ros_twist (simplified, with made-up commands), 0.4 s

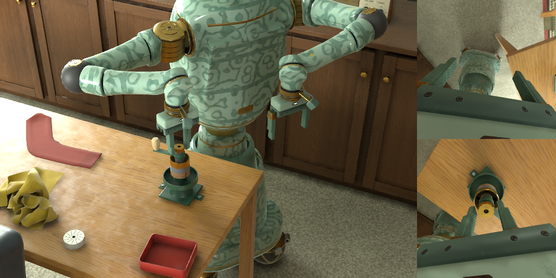R 351 -346 171, 1 0 -100, 10 -100 0, 41. L 397 1 139, -1 0 -100, 0 -100 0, 110. Camera 1687 -980 1268, -71 39 -59, 49 87 -1

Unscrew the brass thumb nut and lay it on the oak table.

right_twist: {linear: {x: 0.002, y: -0.001, z: 0.000}, angular: {x: 0.01, y: 0.00, z: -2.00}}
right_gripper: {position: 0.041}
left_twist: {linear: {x: 0.000, y: 0.000, z: 0.000}, angular: {x: 0.00, y: 0.00, z: 0.00}}
left_gripper: {position: 0.110}
